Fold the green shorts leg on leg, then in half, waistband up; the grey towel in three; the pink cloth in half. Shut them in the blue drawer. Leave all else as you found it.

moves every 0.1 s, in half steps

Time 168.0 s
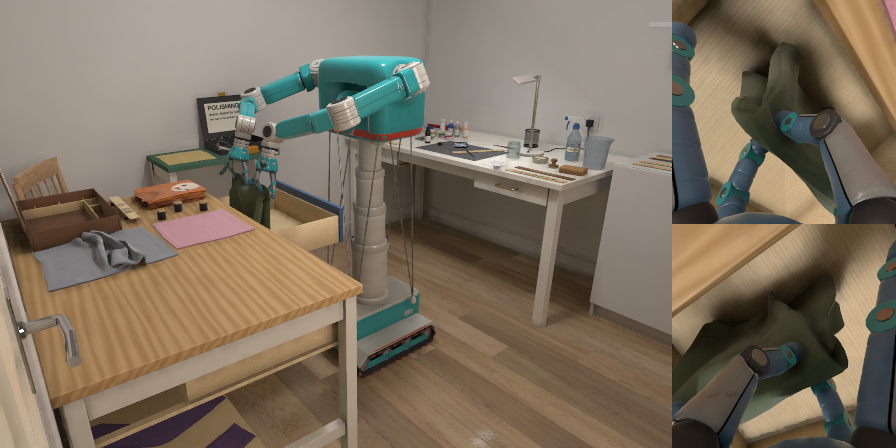C522 R400637724475595482562530572004t500509618i583500619m500526621r425500622e411570804 L431637683475595482429469436002t500499620i575500622m500484620r415500618e507566661

R522510518 L523512516
R520514516 L522512515
R517514514 L519512512
R516514512 L516512509
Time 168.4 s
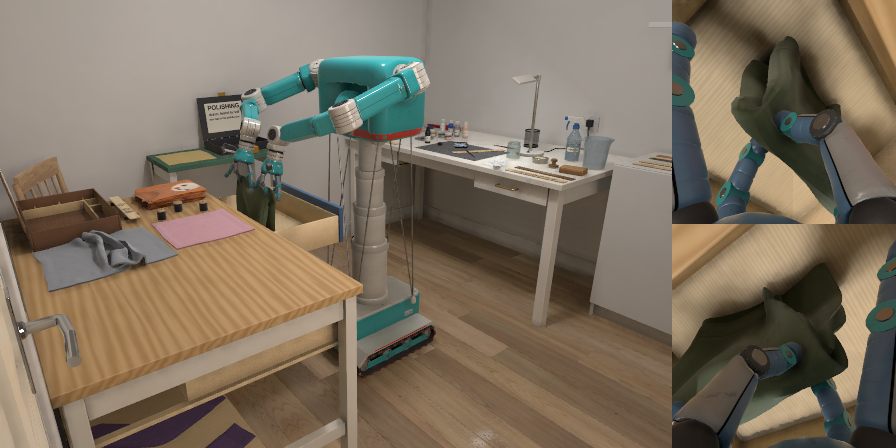C522 R403640726475595482563530572004t500509618i583500619m500526621r425500622e411572807 L435640686475595482429469436002t500499620i575500622m500484620r415500618e508568661

R514512511 L514512511
L510506507
R503500503
hold
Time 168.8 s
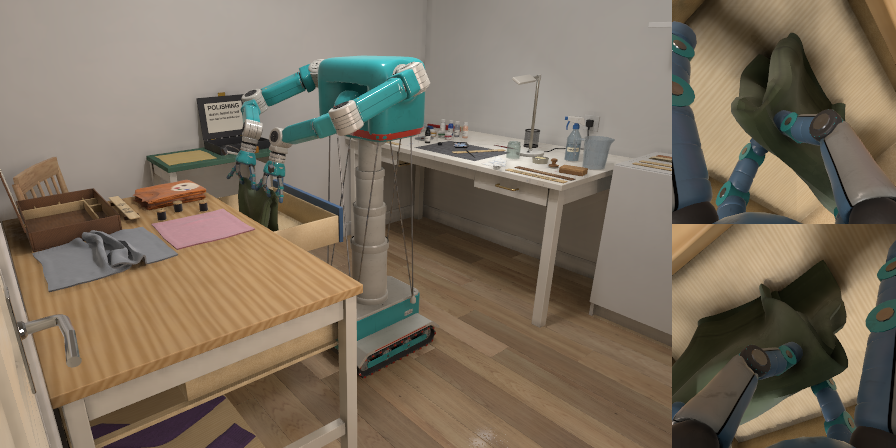C522 R405642728475595482563530572004t500509618i583500619m500526621r425500622e411573808 L437642687475595482429469436002t500499620i575500622m500484620r415500618e509569660

hold
hold
hold
hold
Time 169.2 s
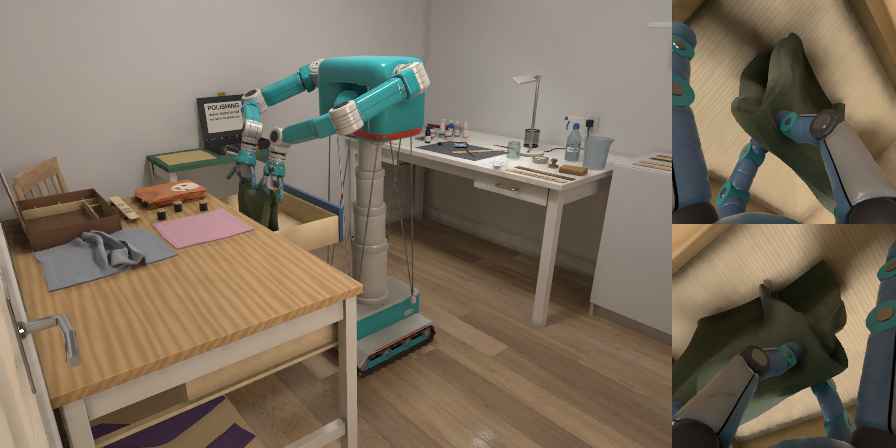C522 R405642728475595482563530572004t500509618i583500619m500526621r425500622e411573807 L437642687475595482429469436002t500499620i575500622m500484620r415500618e509569660

hold
hold
hold
R501496501
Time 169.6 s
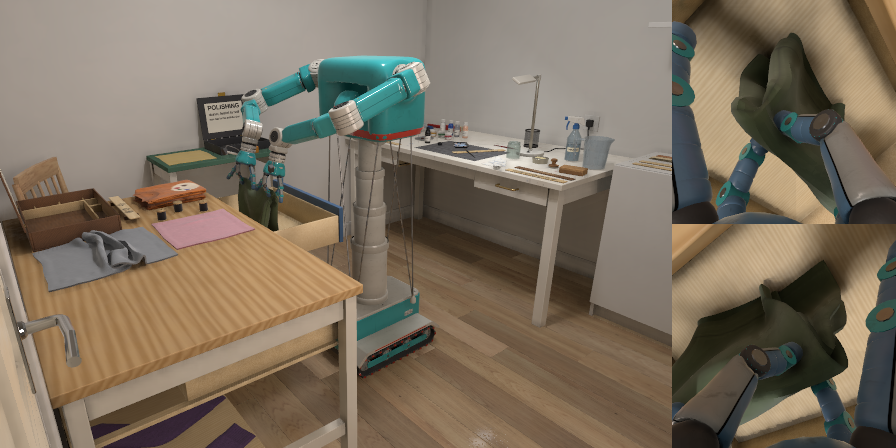C522 R405642728475595482563530572004t500509618i583500619m500526621r425500622e411573807 L436642687475595482429469436002t500499620i575500622m500484620r415500618e509569660

R503498503 L504500501
R507504507 L509504505
R513510510 L513510510
R516512512500502500500 L517512511
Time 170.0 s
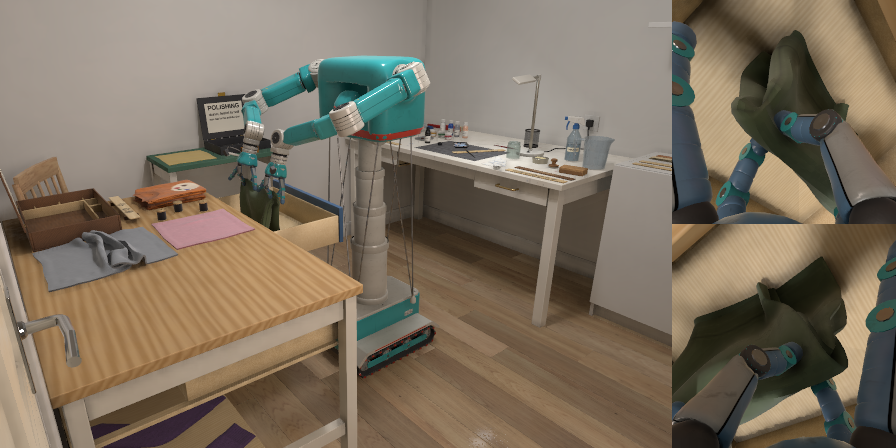C522 R406644729475595482563530572004t500509618i583500619m500526621r425500622e411574808 L438644688475595482429469436002t500499620i575500622m500484620r415500618e509570660

R517516514 L519514512
R519518515501502499500 L519516512501500499500
R519518515 L522520515
R522520515499502499500 L523520516
